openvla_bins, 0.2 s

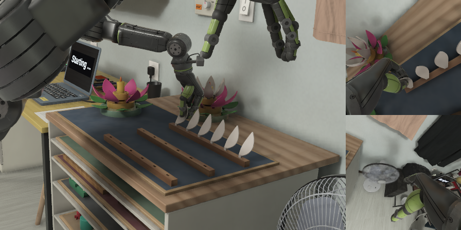R 108 -95 682, -3 96 29, 99 -2 17, 96, tips 15 -12 123, 21 106 124, 4 106 125, -13 107 122, -28 104 102. L 38 -3 1484, -35 94 6, -75 -24 -61, 0, tips 15 -39 124, 23 -52 124, 6 -51 125, -10 -40 65, -21 -39 59. Base. Camera 493, 4 -95 -29

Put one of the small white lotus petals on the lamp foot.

128 128 128 128 128 128 255 128 128 128 128 128 128 128 128 128 128 128 128 128 128 128 128 122 127 129 128 127 0 128 126 127 128 128 128 128 128 128 128 128 127 128 128 127 128 128 128
